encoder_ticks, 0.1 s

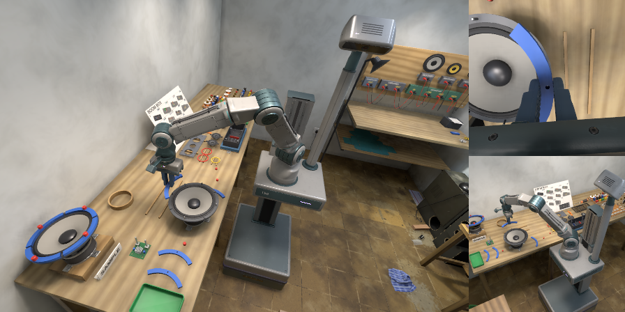R joints 30 37 -37 85 24 65 -71, 387 -460 204, 0 0 -100, -1 -100 0, 14. Torso joints 506. Base. Camera 944 -131 848, -78 -11 -62, -22 97 10
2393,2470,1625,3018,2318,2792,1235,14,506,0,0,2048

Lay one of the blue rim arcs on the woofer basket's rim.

2403,2480,1630,3012,2322,2789,1226,0,506,0,0,2048
